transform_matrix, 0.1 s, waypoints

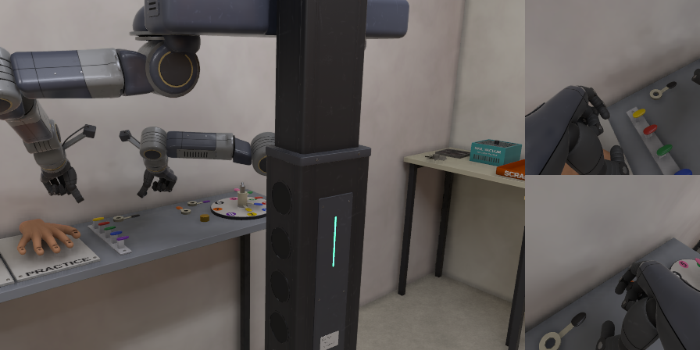R 520 111 796, 35 25 -90, 59 -81 0, 25, tips 16 19 106, 16 75 108, 6 43 74, -10 41 66, -21 39 59. L 442 323 836, 0 -34 -94, -100 0 0, 25, tips 16 -19 106, 16 -75 108, 6 -43 74, -10 -40 66, -21 -40 59. Base. Camera -789 551 1213, 81 -52 -26, -54 -84 1
right matrix: 0.728 0.592 0.347 0.520 0.537 -0.806 0.249 0.111 0.427 0.005 -0.904 0.796; gripper: 0.025; thumb: 0.016 0.019 0.106; index: 0.016 0.075 0.108; middle: 0.006 0.043 0.074; ring: -0.010 0.041 0.066; little: -0.021 0.039 0.059
left matrix: -0.001 -1.000 0.002 0.442 -0.939 0.000 -0.343 0.323 0.343 -0.002 -0.939 0.836; gripper: 0.025; thumb: 0.016 -0.019 0.106; index: 0.016 -0.075 0.108; middle: 0.006 -0.043 0.074; ring: -0.010 -0.040 0.066; little: -0.021 -0.040 0.059
base: 0.000 0.000 0.000

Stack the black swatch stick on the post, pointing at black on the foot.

right matrix: 0.739 0.577 0.348 0.527 0.521 -0.817 0.249 0.137 0.428 -0.003 -0.904 0.787; little: -0.022 0.040 0.059
left matrix: -0.001 -1.000 0.002 0.442 -0.939 0.000 -0.344 0.323 0.344 -0.002 -0.939 0.836; thumb: 0.016 -0.018 0.106; index: 0.016 -0.076 0.108; little: -0.022 -0.040 0.059
